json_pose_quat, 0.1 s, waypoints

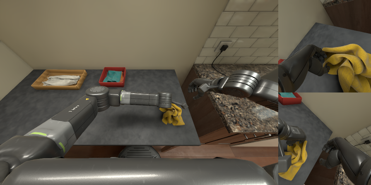R 374 -303 172, 0 0 -100, 99 14 0, 32, tips 15 24 124, 21 70 126, 4 70 126, -13 71 122, -27 73 109. L 397 -171 24, 0 0 -100, -94 34 0, 32, tips 15 -24 124, 21 -70 126, 4 -70 125, -12 -70 121, -28 -72 110. Base. Head 0 53. Camera 67 -3 592, 60 0 -80, 0 -100 0
{"right": {"position": [0.374, -0.303, 0.172], "rotation": [0.000, -0.657, -0.754, -0.001], "gripper": 0.032, "thumb": [0.015, 0.024, 0.124], "index": [0.021, 0.070, 0.126], "middle": [0.004, 0.070, 0.126], "ring": [-0.013, 0.071, 0.122], "little": [-0.027, 0.073, 0.109]}, "left": {"position": [0.397, -0.171, 0.024], "rotation": [0.001, 0.573, -0.820, -0.002], "gripper": 0.032, "thumb": [0.015, -0.024, 0.124], "index": [0.021, -0.070, 0.126], "middle": [0.004, -0.070, 0.125], "ring": [-0.012, -0.070, 0.121], "little": [-0.028, -0.072, 0.110]}, "base": [0.000, 0.000, 0.000], "head": [0.000, 0.918]}

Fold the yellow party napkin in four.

{"right": {"rotation": [0.003, -0.655, -0.756, 0.002], "thumb": [0.015, 0.023, 0.124], "middle": [0.004, 0.071, 0.126]}, "left": {"position": [0.397, -0.171, 0.020], "thumb": [0.015, -0.023, 0.124]}}
